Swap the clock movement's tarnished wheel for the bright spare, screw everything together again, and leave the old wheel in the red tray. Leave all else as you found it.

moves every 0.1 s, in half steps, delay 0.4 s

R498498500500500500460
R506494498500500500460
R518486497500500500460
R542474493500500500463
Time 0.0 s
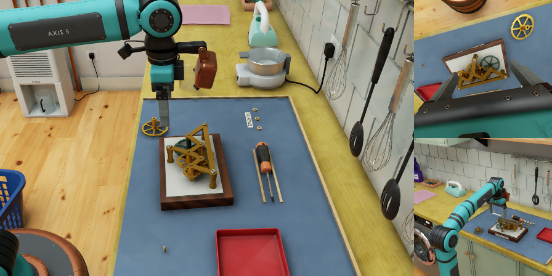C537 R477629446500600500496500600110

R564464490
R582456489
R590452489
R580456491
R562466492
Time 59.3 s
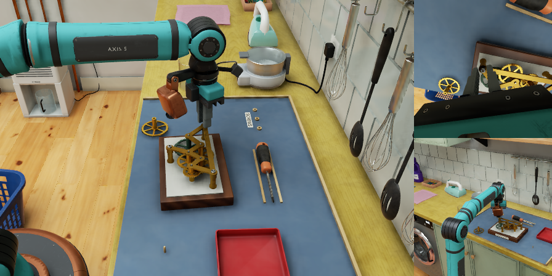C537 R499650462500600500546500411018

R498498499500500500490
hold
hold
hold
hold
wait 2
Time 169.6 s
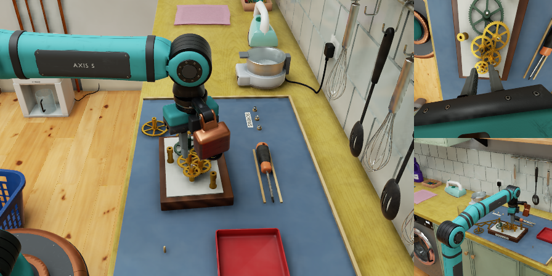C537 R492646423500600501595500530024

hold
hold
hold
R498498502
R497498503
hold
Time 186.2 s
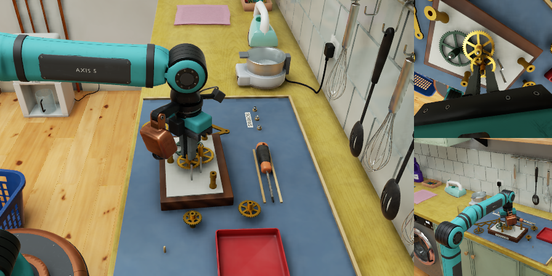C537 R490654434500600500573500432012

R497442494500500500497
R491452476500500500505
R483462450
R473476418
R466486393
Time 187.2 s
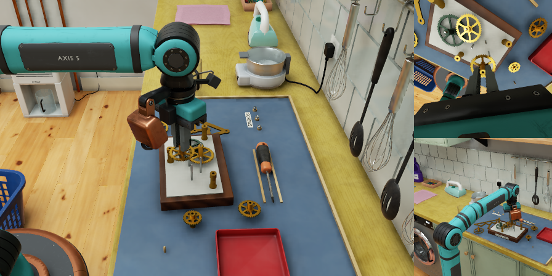C537 R486639420500600500573500432012

R473558416
R482582448
R491594473
R495584491
R497566500
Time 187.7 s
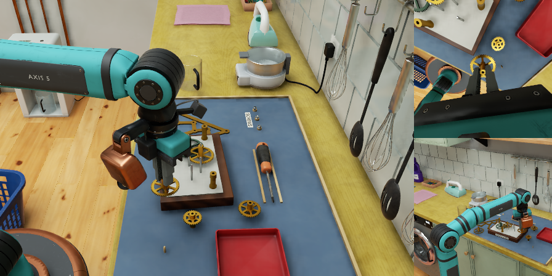C537 R478643394500600501573500432012

R497538500
R499516501
hold
hold
hold
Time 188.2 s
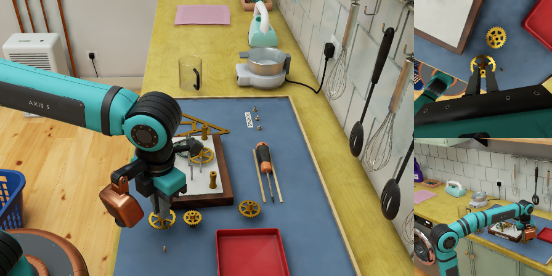C537 R477659391500600500573500432012

R499504501
R499510501
R499516501
R499514501
R497510500
hold
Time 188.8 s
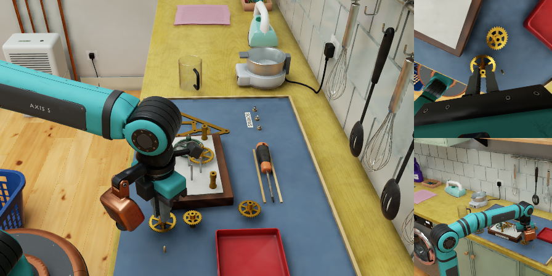C537 R477661391500600500573500432012

hold
R497500500500500500511
hold
R499498501
hold
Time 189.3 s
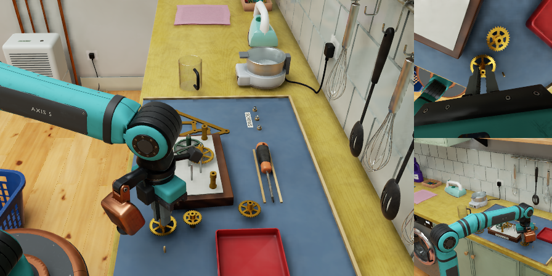C537 R477663391500600500573500432012

R499494501
R499480501
R497460503
R500430508500494500500
R505408517500484500500
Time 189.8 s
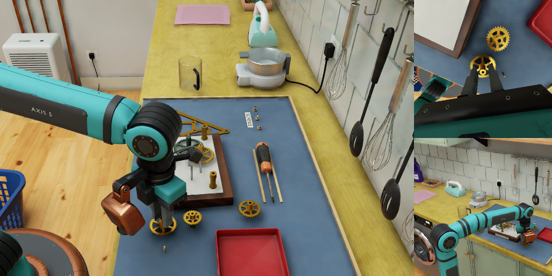C537 R477663391500600500573500432023

R514410542500460500500
R525428568500434500500
R536458597500410500500
R542480611502394499500
R544494618502388499500
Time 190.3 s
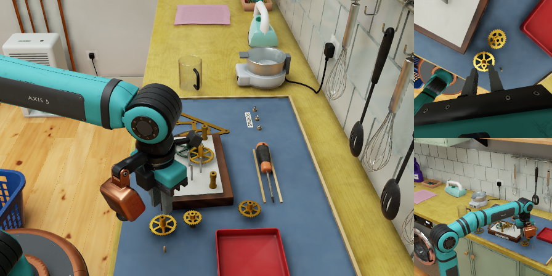C537 R478650393500600500578500438023

R543496621502384499500
R545498624500384500500
R545498622500384500500
R544502618502388500500
R540506611503394499500
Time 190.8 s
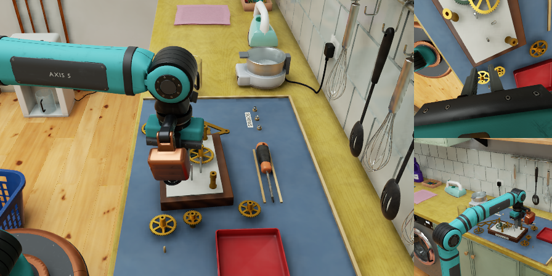C537 R487645414500600500600500505023

R530514586503418499500
R521520559501444498500
R510518529501472499500
R503510510
hold
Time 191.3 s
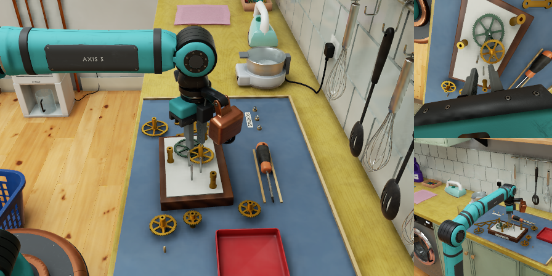C537 R495645436500600499572501569023

hold
R497512500
R498524501
R497534500
R497530500
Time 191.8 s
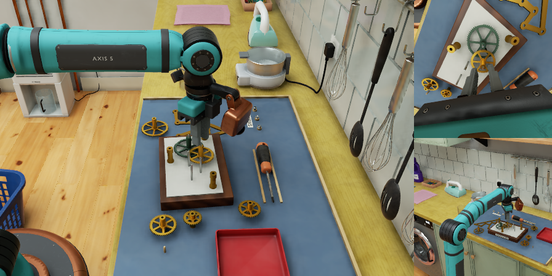C537 R497648441500600500558500581023

R499520498
hold
hold
R497498500500500500495
hold
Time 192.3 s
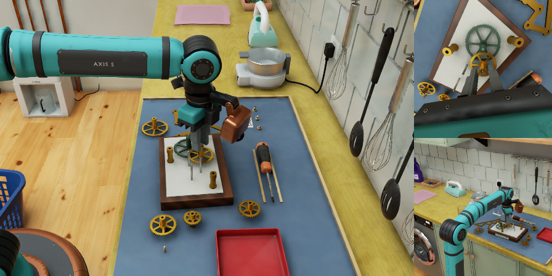C537 R497654441500600500559500581023

R497498500500500500495
hold
R498498501500500500496
hold
R497496500500500500497
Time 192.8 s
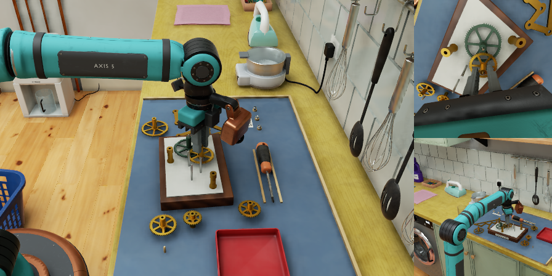C537 R497654441500600500559500581014

hold
R499494498500500500497
R499482498500500500497
R500466500500500500497
R497450500500500500497
R497440500500500500497
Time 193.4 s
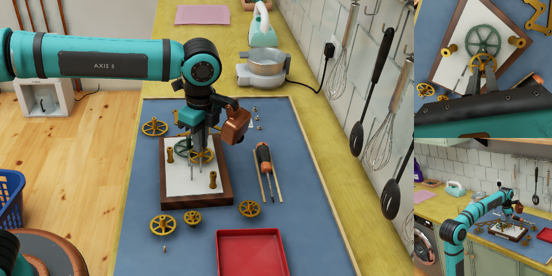C537 R497654441500600500559500581012

R498438501500500500497
R500440507500500500497
R508452529500500500497
R518464556502500499505
R530480589
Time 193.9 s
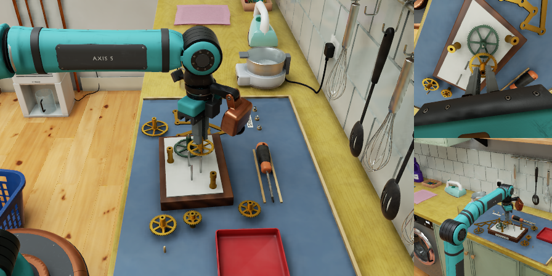C537 R497647441500600500559500581012

R539488612
R544496626500500500500
R545496630
R544498629
R544498629
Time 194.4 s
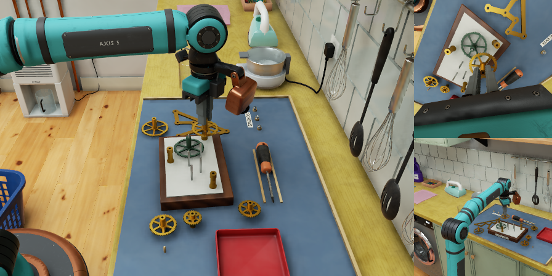C537 R501639453500600500559500581012

R544500629
R543506624
R537528609
R529552588
R517580554
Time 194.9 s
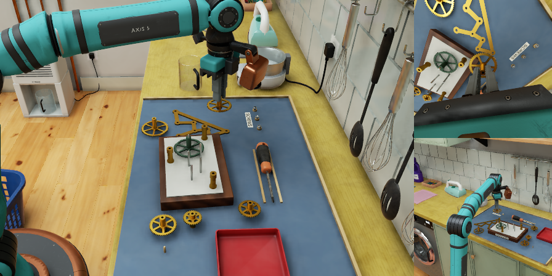C537 R511639480500600500559500581012

R509592526
R500586507
R498568501
R497540500
hold
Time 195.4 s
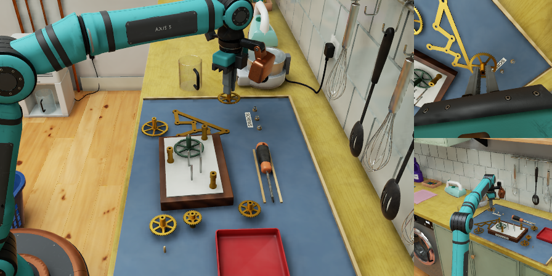C537 R517650497500600500559500581012

hold
hold
hold
hold
R499496496
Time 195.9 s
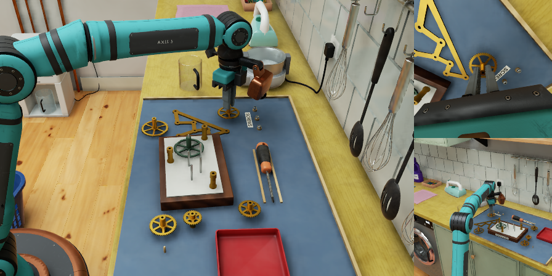C537 R517660498500600500559500581012

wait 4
R498502497
R498508497
R499514498
R499514498
hold
hold
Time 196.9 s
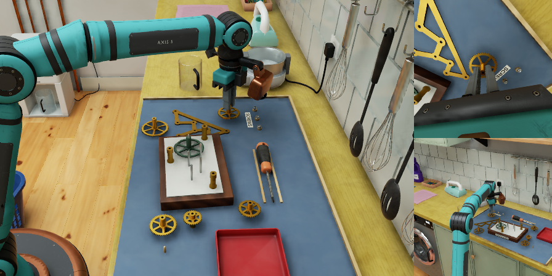C537 R517660497500600500559500581012

R498498497
hold
hold
R499498498500500500511
hold
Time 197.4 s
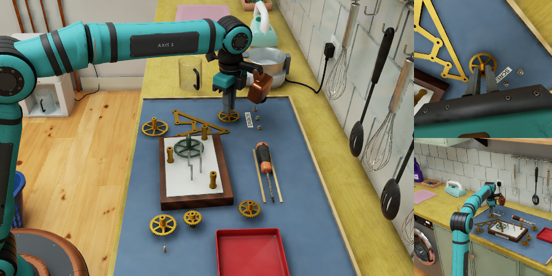C537 R517663497500600500559500581012

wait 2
R497488500
R496470498
R496442495500496500500
R493414490500490500500
R485406476500472500500
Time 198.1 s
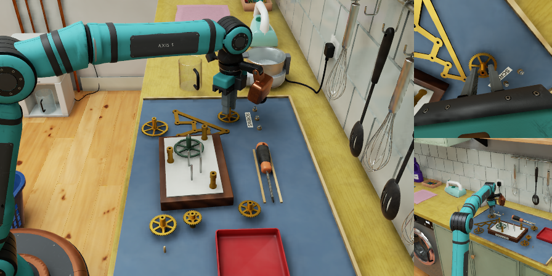C537 R517663497500600500559500581023

R472416456500448500500
R459442433500422500500
R450468416500402500500
R446488408502392499500
R444496405502386500500
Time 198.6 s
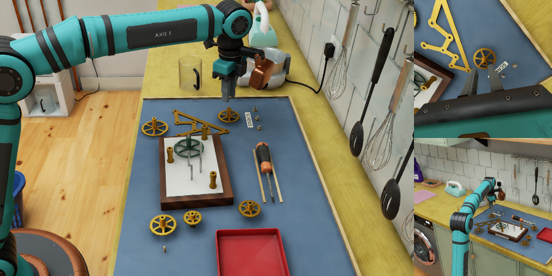C537 R516648494500600500548500588023

R442496404500384500500
R441498403500384500500
R442498403500384500500
R442498403500384500500
R444498406500386500500
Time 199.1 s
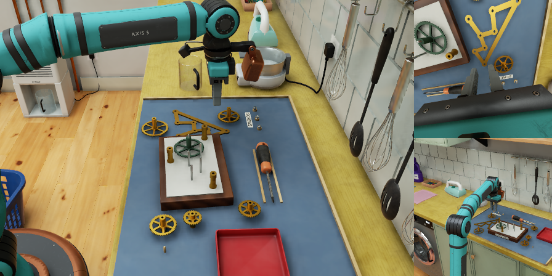C537 R506645479500600501484499599023

R447502410499390499500
R454508425500406500500
R464518444500430500500
R479520467500458500500
R489514484
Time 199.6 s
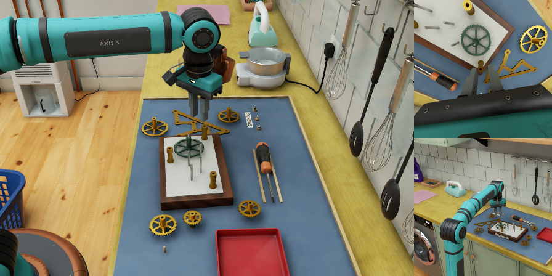C537 R495645459500600501417500555023

hold
hold
hold
hold
hold
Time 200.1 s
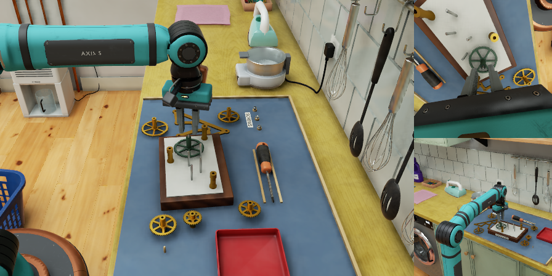C537 R489648450500600501402500518023

R498498500
hold
hold
R498512500
R498524500
R498534500
R498530500
R498520498
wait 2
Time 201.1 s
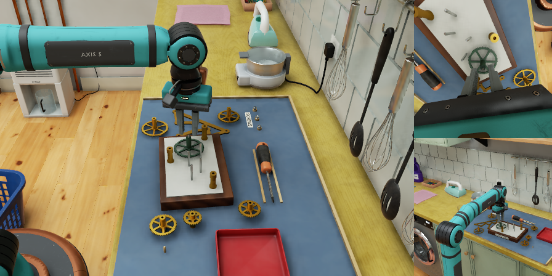C537 R489651450500600500402500518023

R498498500500500500495
hold
R498498500500500500495
hold
R498498498500500500496
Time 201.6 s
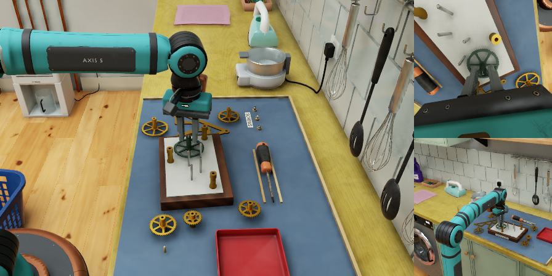C537 R489654450500600500402500518023

hold
R498496498
R498482500
R498464500500500500497
R498446500
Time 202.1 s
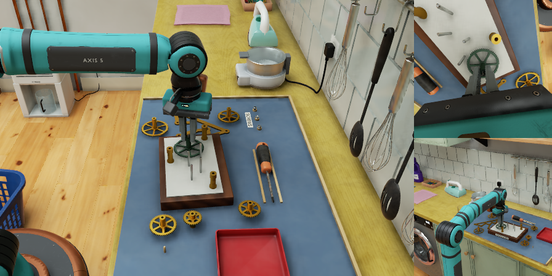C537 R489654450500600500402500518012

R498438498
R499438496
R502440489500498500500
R514452465500492500500
R529466434500486500500
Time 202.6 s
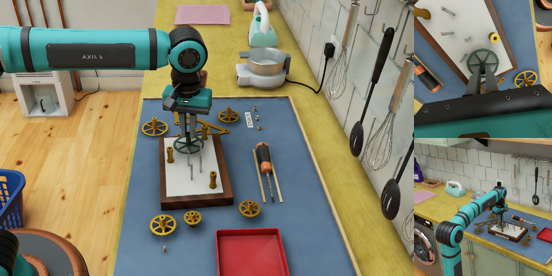C537 R489650450500600500402500518012

R542482401500478500500
R551492381500474500500
R553494371498472500500
R556496367498472500500
R557498368498472498500
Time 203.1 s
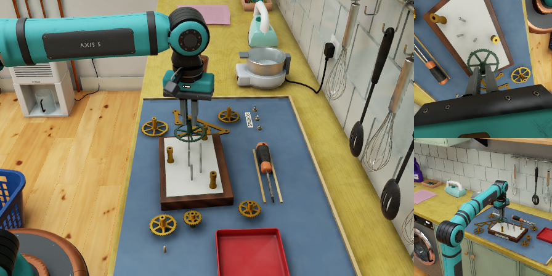C537 R492639444500600501401500513012

R556498368500472498500
R556498368500472498500
R555498368498472500500
R557498368498472500500
R556498367498472500500
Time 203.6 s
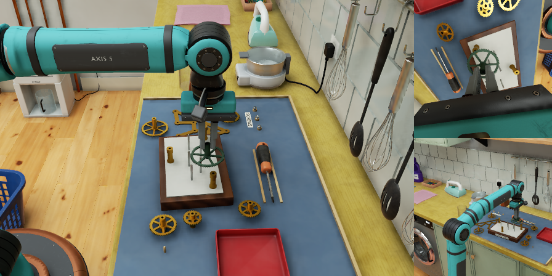C537 R503639421500600501400500496012

R556500369498474500500
R554508373498474500500
R546532393498478499500
R536556417498482499500
R521566450498488499500
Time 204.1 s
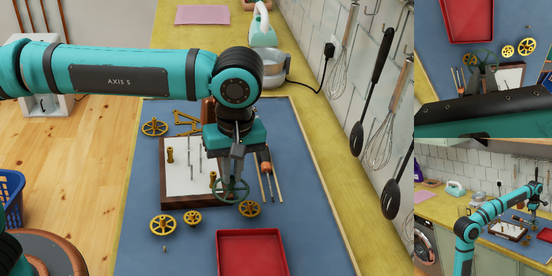C537 R516639391500600501403500474012

R509562478
R500538494
hold
hold
hold
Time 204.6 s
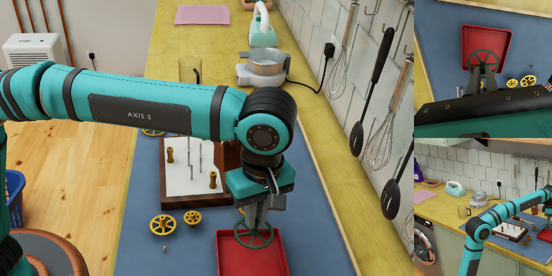C537 R524646372500600501408500461012

R498496504
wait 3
R498496504
hold
hold
R497510503
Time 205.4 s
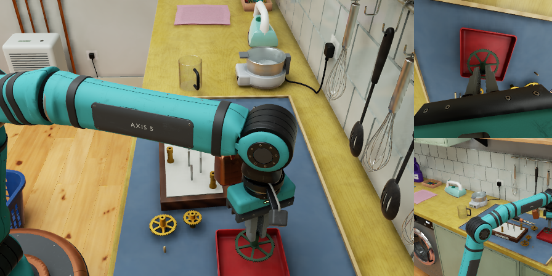C537 R524652371500600500408500461012

R497526503
R497542503
R498550504
R499542502
R497532503
R497516501
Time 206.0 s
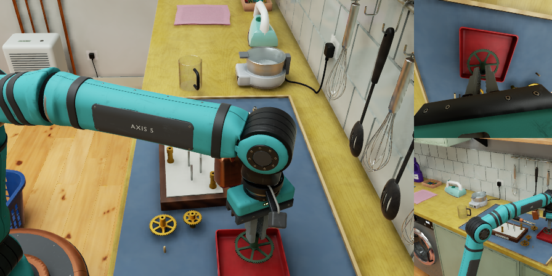C537 R524655372500600500408500461012

hold
hold
R499500502500500500511
hold
hold
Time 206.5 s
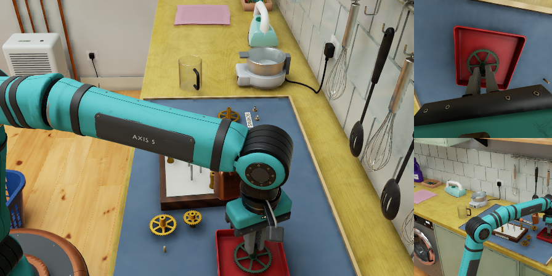C537 R524662372500600500408500461012

hold
R497494503
R497478501
R497456503
R493426512
R484406526
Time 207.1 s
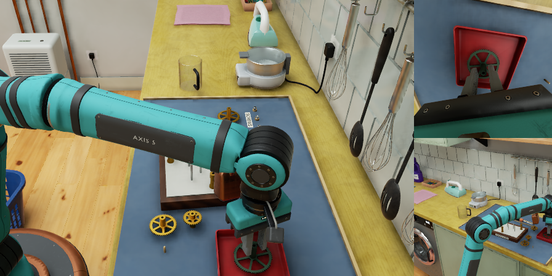C537 R524662372500600500408500461023

R467414556
R453436584
R440466609
R432482623
R429492626
